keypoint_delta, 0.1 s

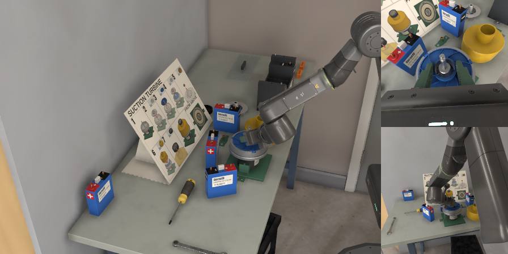R 180 1001 1371, -33 63 71, 91 0 42, 46. Camera 1129, -2 57 82, 100 3 0

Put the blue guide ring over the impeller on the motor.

R500500500480499491520500509
